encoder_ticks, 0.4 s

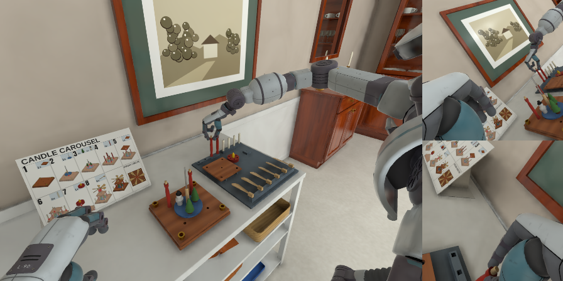R joints 122 41 -108 90 76 -39 28, 865 -129 148, 3 2 -100, 87 49 4, 2, tips 21 41 152, 24 74 154, 8 54 86. L joints 29 51 43 99 104 -89 -46, 559 600 295, 37 -35 -86, -61 60 -51, 62, tips 22 -17 153, 30 -99 154, 6 -99 154. Torso joints 446. Camera 224 640 664, 56 -68 -47, -77 -63 -2
3434,2517,820,3071,2915,1603,2368,2,21,41,152,24,74,154,8,54,86,2373,2623,2536,3172,3232,1041,1526,62,22,-17,153,30,-99,154,6,-99,154,446

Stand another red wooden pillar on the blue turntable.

3437,2518,822,3073,2918,1599,2367,0,23,54,148,26,61,150,9,54,80,2373,2623,2536,3172,3232,1041,1526,62,22,-17,153,30,-100,155,6,-99,155,446
